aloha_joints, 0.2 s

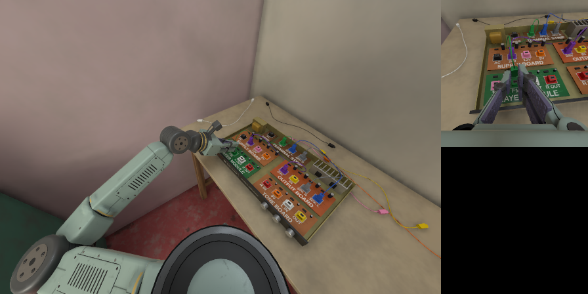R joints -88 73 86 132 84 51 22, 664 -41 80, 44 -70 -56, -86 -51 -3, 12. Torso joints 620. Base. Camera 235 0 547, 67 0 -75, 0 -100 0
[-1.530, 1.272, 1.500, 2.307, 1.457, 0.883, 0.376, 0.10, 0.620, 0.000, 0.000, 0.000]

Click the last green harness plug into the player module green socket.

[-1.531, 1.271, 1.509, 2.307, 1.465, 0.881, 0.377, 0.00, 0.620, 0.000, 0.000, 0.000]
